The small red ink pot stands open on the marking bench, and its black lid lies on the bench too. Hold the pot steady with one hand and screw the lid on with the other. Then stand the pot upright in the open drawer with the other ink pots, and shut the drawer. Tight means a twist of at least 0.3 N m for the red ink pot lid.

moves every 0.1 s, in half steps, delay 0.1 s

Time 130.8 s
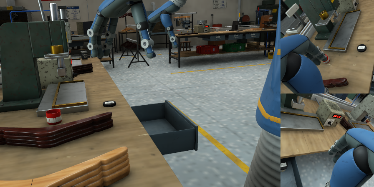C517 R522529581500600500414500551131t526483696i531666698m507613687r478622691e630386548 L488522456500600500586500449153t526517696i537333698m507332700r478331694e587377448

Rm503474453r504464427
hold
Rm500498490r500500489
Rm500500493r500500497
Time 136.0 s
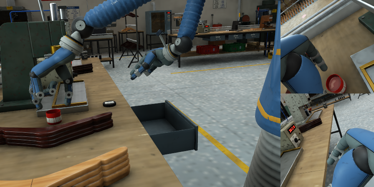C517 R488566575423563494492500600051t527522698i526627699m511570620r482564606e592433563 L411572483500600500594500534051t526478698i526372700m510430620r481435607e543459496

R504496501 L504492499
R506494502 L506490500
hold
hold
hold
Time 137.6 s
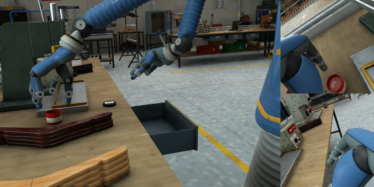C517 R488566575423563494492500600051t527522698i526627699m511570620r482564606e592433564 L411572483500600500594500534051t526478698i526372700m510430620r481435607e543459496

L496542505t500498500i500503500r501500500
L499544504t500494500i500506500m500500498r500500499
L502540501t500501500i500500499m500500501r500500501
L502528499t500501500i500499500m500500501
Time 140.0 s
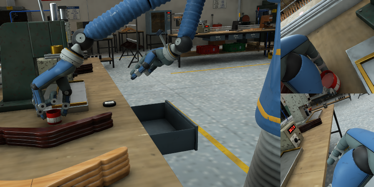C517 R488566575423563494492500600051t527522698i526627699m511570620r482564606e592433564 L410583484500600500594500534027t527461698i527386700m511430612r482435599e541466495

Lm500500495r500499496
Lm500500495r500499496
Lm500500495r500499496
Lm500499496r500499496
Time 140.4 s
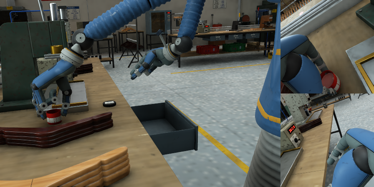C517 R488566575423563494492500600051t527522698i526627699m511570620r482564606e592433564 L410583484500600500594500534027t527461698i527386700m511431606r482434594e541466495

hold
L506494502m500498498r500498498
L511490505
L519484512
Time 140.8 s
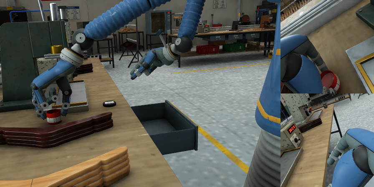C517 R488566575423563494492500600051t527522698i526627699m511570620r482564606e592433564 L410583484500600500594500534028t527461698i527386700m511429602r482432590e541465495

L533474522
L548464535e529482523
L565454548e542464529
L578448556e545442523
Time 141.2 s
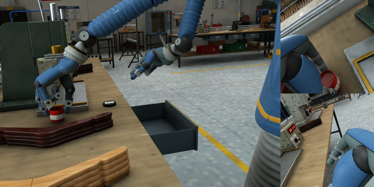C517 R488566575423563494492500600051t527522698i526627699m511570620r482564606e593433564 L416579488499600501594501534028t527461698i527386700m511428602r482431590e547460499

L584442562e542422512
L586442562e534412497
L588442565e529408487
L586444569e524414482
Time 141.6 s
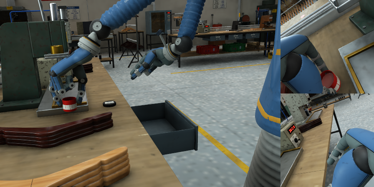C517 R488566575423563494492500600051t527522698i526627699m511570620r482564606e592433564 L427571496498600500594502534028t527461698i527386700m511428602r482431590e556444501

L585448574e519422478
L583456580e517434478
L579468587e508450479
L575478594e501466482
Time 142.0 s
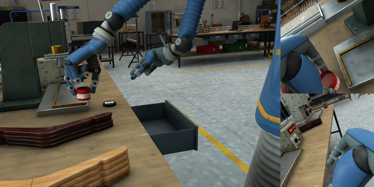C517 R489566575423563494492500600051t527522698i526627699m511570620r482564606e592433564 L441564509498600500594502534028t527461698i527386700m511428602r482431590e563432500

L569486599e494478484
L567492600e487488486
L564494602e485496487
L562500603e480506490
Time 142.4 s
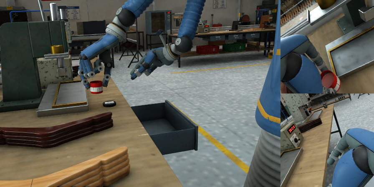C517 R488566575423563494492500600051t527522698i526627699m511570620r482564606e592433564 L452563525499600500594502534028t527461698i527386700m511428602r482431590e566428500

L556510603e472524496
L540528599e459544499
L518550590e437568496
L498568580e419590493
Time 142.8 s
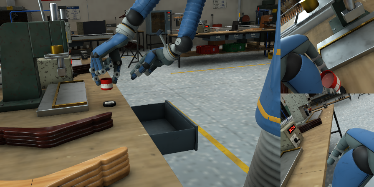C517 R489566575422563494492500600051t527522698i526627699m511570620r482564606e592433563 L459566541499600499594501534028t527461698i527386700m511428602r482431590e564431500

L483576568e408602486
L476572555e411604483
L478562541e424594480
L483546530e438582484
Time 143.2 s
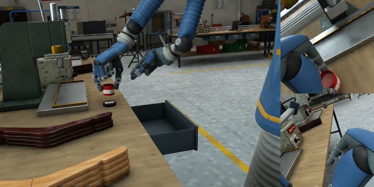C517 R488566575423563494492500600051t527522698i526627699m511570620r482564606e592433563 L456577550500600498594500534028t527461698i527386700m511428602r482431590e552445498

L488530519e453562482
L494516513t501491498i501509498e465546486
Lt500498500i500502500e476534491
Lt500501500i500499500
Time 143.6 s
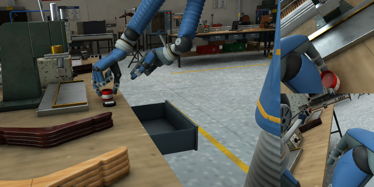C517 R489566575423563494492500600051t527522698i526627699m511570620r482564606e592433563 L454583554500600499594500534028t527462698i527386700m511428602r482431590e547450497

Lt500502500i500498500
L502498499t500503500i500497500
Lt500508500i500494500m500501503r500501502
Lt500515500i500487500m500501509r500502508
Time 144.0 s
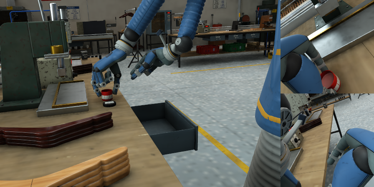C517 R489566575423563494492500600051t527522698i526627699m511570620r482564606e592433563 L454583554500600500594500534033t526464698i527383700m511428602r482431590e547450496

Li500491500m500500509r500504510
Lt500508500m500500510r500503510
Lm500500509r500501508
Lm500501507r500500506
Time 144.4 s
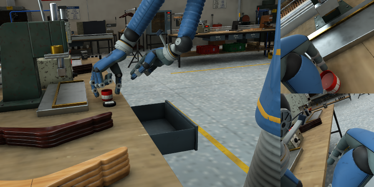C517 R489566575423563494492500600051t527522698i526627699m511570620r482564606e592433563 L454583554500600500594500534051t527478698i527372700m511429614r482436602e547450496

hold
Lm500500502
hold
hold
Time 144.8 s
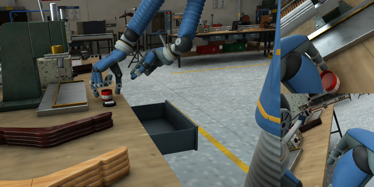C517 R489566575423563494492500600051t527522698i526627699m511570620r482564606e592433563 L454583554500600500594500534052t526479698i527372700m511430619r482435606e547450496

hold
hold
hold
hold
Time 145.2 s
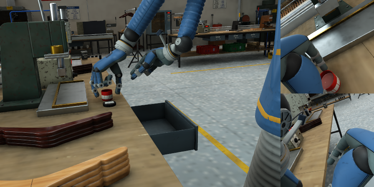C517 R489566575423563494492500600051t527522698i526627699m511570620r482564606e592433563 L454583554500600500594500534052t526479698i527372700m511430620r482435606e547450496

hold
hold
hold
hold
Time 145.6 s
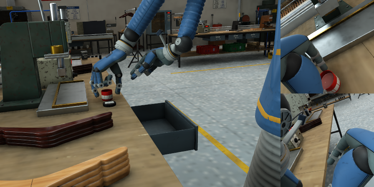C517 R489566575423563494492500600051t527522698i526627699m511570620r482564606e592433563 L454583554500600500594500534052t526479698i527372700m511430620r482435606e547450496

hold
hold
hold
hold
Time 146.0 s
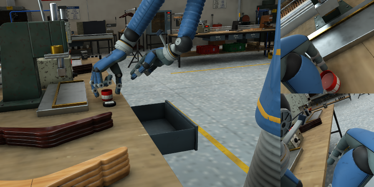C517 R489566575423563494492500600051t527522698i526627699m511570620r482564606e592433563 L454583554500600500594500534052t526479698i527372700m511430620r482435606e547450496

hold
hold
hold
hold
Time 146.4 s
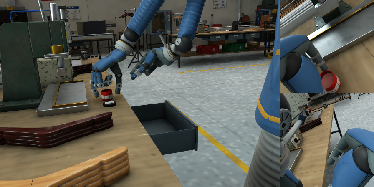C517 R489566575423563494492500600051t527522698i526627699m511570620r482564606e592433563 L454583554500600500594500534052t526479698i527372700m511430620r482435606e547450496

hold
hold
hold
hold
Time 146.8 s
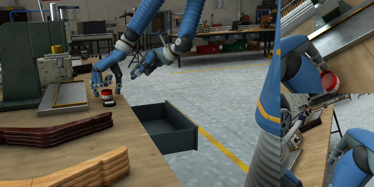C517 R489566575423563494492500600051t527522698i526627699m511570620r482564606e592433563 L454583554500600500594500534052t526479698i527372700m511430620r482435606e547450496

hold
hold
hold
L502476499t500503500i499497500e484510489
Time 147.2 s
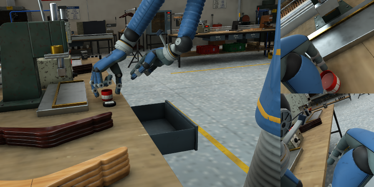C517 R489566575423563494492500600051t527522698i526627699m511570620r482564606e592433563 L454583554500600500594500534052t526479698i527372700m511430620r482435606e547450496

L503454497e479492477
L507430483500494500500i500497500e483470472
L512422464500488500500
L519442441501476498500
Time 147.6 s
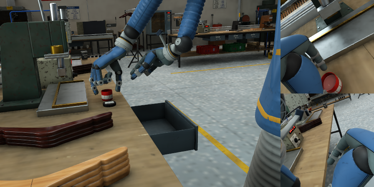C517 R488566575423563494492500600051t527522698i526627699m511570620r482564606e592433564 L454577553499600500594501535056t526481698i526369700m511430620r482435606e547443493

L523466421501468498500
L526490410499462498500
L527504408499460498500
L523524421497464497500
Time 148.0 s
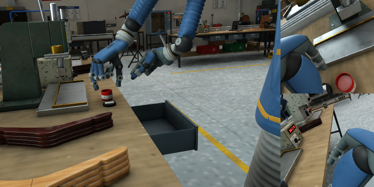C517 R489566575423563494492500600051t527522698i526627699m511570620r482564606e592433564 L457571540499600502585500552056t526481698i527369700m511430620r482435606e549435491

L518542437497472497500e479540502
L513554462496482499500e476556505
L508554479498488499500e476560510
L505536491
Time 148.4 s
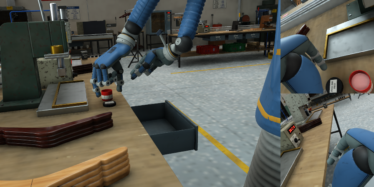C517 R489566575423563494492500600051t527522698i526627699m511570620r482564606e592433564 L459579532500600501578499563056t526481698i527369700m511430620r482435606e547439491

hold
hold
hold
hold
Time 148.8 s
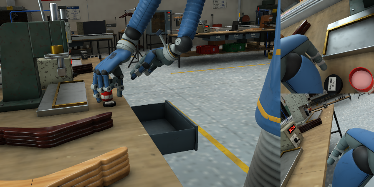C517 R489566575423563494492500600051t527522698i526627699m511570620r482564606e592433563 L460581531500600501577500564056t526481698i527369700m511430620r482435606e547441492

hold
hold
hold
L504498501
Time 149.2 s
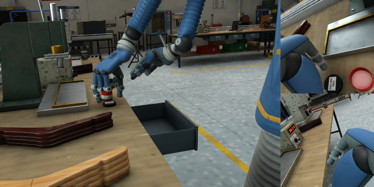C517 R488566575423563494492500600051t527522698i526627699m511570620r482564606e592433563 L460582531500600501577500564056t526481698i527369700m511430620r482435606e547441492

hold
hold
hold
hold
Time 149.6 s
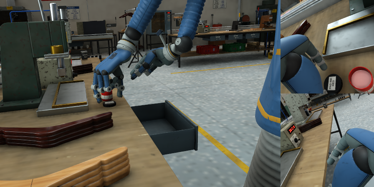C517 R489566575423563494492500600051t527522698i526627699m511570620r482564606e592433563 L460582532500600501577500564056t526481698i527369700m511430620r482435606e547441492

hold
hold
hold
Lt500499500
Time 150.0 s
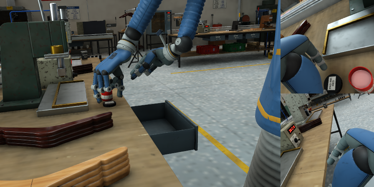C517 R489566575423563494492500600051t527522698i526627699m511570620r482564606e592433564 L460582532500600501577500564056t526481698i527369700m511430620r482435606e547441492

L502500501t500495500i500504500m500500498r500500499
L502504501t500499500i500500499m499500500r500500501
L502510501t500496500i500504500m500500499r500500499
L502512501t500501500i500499500m500500501r500500501
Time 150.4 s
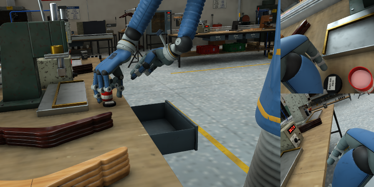C517 R489566575423563494492500600051t527522698i526627699m511570620r482564606e592433564 L460582532500600501577500564053t526479698i527371699m510430619r482435606e546442492

L502512501
L502510501t500501500i500501500
L502510499t500496500i500504500m500500499r500500499
L502510499t500497500i500503500m500500501r500500499
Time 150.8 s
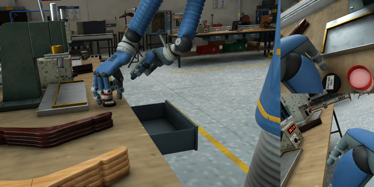C517 R489566575423563494492500600051t527522698i526627699m511570620r482564606e592433563 L459585532500600501577500564052t526479698i527372700m511430620r482435607e546444493

L502510499t500496500i500503500m500500499
L502510501t500500499i499500500m500500501r500500501
L502510501e482532497
L502510501t500501500i500499500e477532491
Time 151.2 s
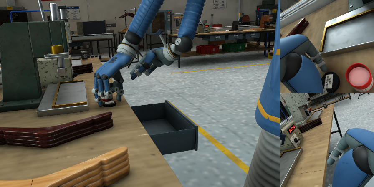C517 R489566575423563494492500600051t527522698i526627699m511570620r482564606e592433563 L460587532500600501577500564047t527476698i526374700m511430619r482435606e546445493

L502510499e474532488
L504496499e493520502
hold
hold
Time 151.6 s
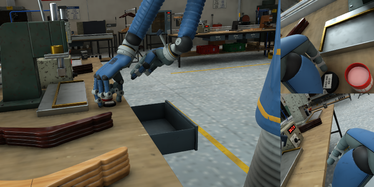C517 R489566575423563494492500600051t527522698i526627699m511570620r482564606e592433564 L459588532500600501577500564048t527477698i526374700m511430620r482435607e545446493

hold
hold
L502496499
Lt500493500i500505500
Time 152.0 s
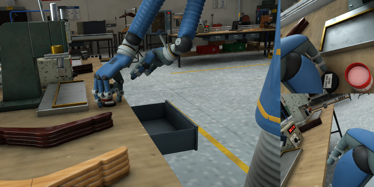C517 R489566575423563494492500600051t527522698i526627699m511570620r482564606e592433564 L460587532500600501577500564049t527476698i527374700m511430620r482435607e546446493

hold
Lt500494500i500505500
Lt500495500i500505500
Lt500496500i500505500
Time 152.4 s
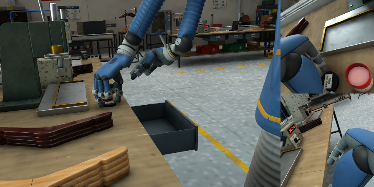C517 R489566575423563494492500600051t527522698i526627699m511570620r482564606e592433563 L459587532500600501577500564040t527470698i527378700m511430620r482435607e546446493

Lt500495500i500505500
Lt500494500i500505500
Lt500493500i500505500
Lt500496499i500503499m500500499r500500499
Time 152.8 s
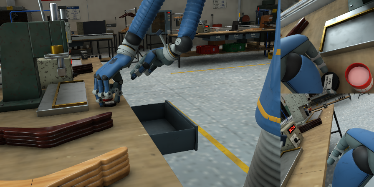C517 R489566575423563494492500600051t527522698i526627699m511570620r482564606e592433563 L459587532500600501577500564033t527464699i527381700m511430620r482435607e546445493

Lt500493499i500507499m500500496r500500496
Lt501490498i501511498m500501495r500500495
Lt501489498m500501495r500500495
Lt501489498i501512499m500500495r500500495
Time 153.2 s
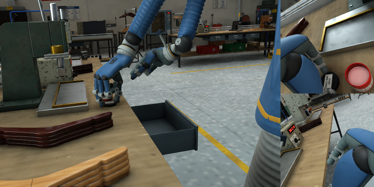C517 R489566575423563494492500600051t527522698i526627699m511570620r482564606e592433564 L459587532500600501577500564031t526464698i527382700m511430616r482435602e545446493

Lt501489498m500500495r500500495
Lm500500495r500499495
Lm500500495r500499496
Lm500500495r500499496
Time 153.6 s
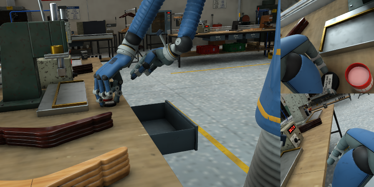C517 R489566575423563494492500600051t527522698i526627699m511570620r482564606e592433564 L459587532500600501577500564031t526463698i526383700m511430609r482435596e545445493

Lm500500495r500499496
hold
Lm500499497r500498498
hold
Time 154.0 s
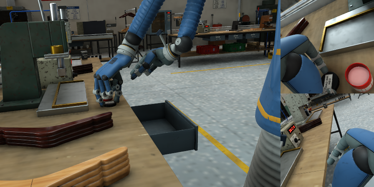C517 R489566575423563494492500600051t527522698i526627699m511570620r482564606e592433564 L459587532500600501577500564031t527463698i526383700m511430604r482433592e546445493

Lm500498498r500498498
hold
hold
hold
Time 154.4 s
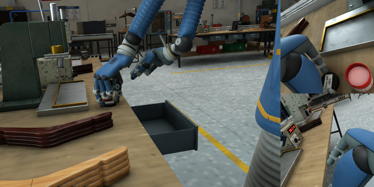C517 R489566575423563494492500600051t527522698i526627699m511570620r482564606e592433564 L459587532500600501577500564032t527463698i526383700m511428601r482431590e546445493

hold
L502486501
R501498498 L501472502
R486502483e490528514 L501446504
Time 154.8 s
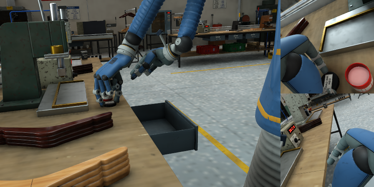C517 R488566575423563494492500600051t527522698i526627699m511570620r482564606e592433563 L460587532500600501577500564032t527463698i526383700m511428601r482431590e546445493

R470510468e485550525 L497424510
R445520445e478584541 L488408526498498499500
R426530431e473610544 L479406544498496499500
R420534425e470620533 L468422560498494499500
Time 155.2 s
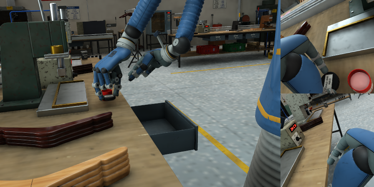C517 R481569568423564494492500600051t527522698i526627699m511570620r482564606e590442568 L458574535499600501576500565032t527463698i526383700m511428601r482431590e547439492

R422532430e471618521 L464442569499492498500
R434524439e476600505 L467466565499492498500
R449518452e480576490 L474480553500492500500
R470510468e488548490 L486490533
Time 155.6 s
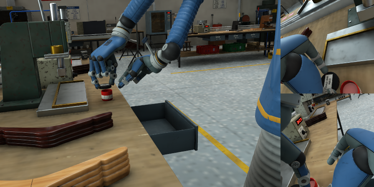C517 R471574559423564495493500600051t527522698i526627699m511570620r482564606e586456568 L452567544501600499574500568032t527463698i526383700m511428601r482431590e545449494

R486502483
hold
hold
hold
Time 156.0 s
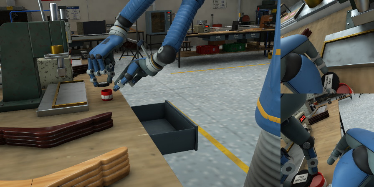C517 R468575556423563494493500600051t527522698i526627699m511570620r482564606e585459567 L451566547500600499572500569032t527463698i526383700m511428601r482431590e545452495

L502496501
hold
hold
hold
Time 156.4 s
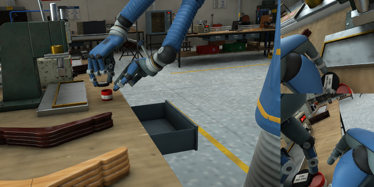C517 R467575556423563494492500600051t527522698i526627699m511570620r482564606e585459567 L451567548500600500573500569032t527463698i526383700m511428601r482431590e545452495

hold
hold
hold
R492508498e497538512
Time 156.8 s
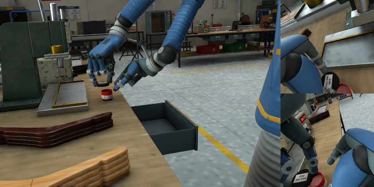C517 R467575556423563494492500600051t527522698i526627699m511570620r482564606e585459567 L451567548500600500573500569032t527463698i526383700m511428601r482431590e545452495

R482522497e495564517
R468540495e492586512
R459552497t499502500i500498500e488590490
R457552496499498502500e487584480
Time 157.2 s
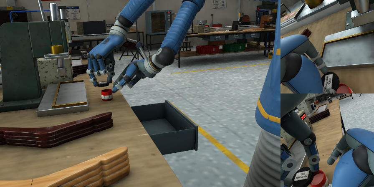C517 R464579555423564494493500600051t527522698i526627699m511570620r482564606e584468569 L451567548500600500573500569032t527463698i526383700m511428601r482431590e545452495

R464546496t500502500e490576478
R474534495e495568490
R486524498e499558498
R494512498e499546502
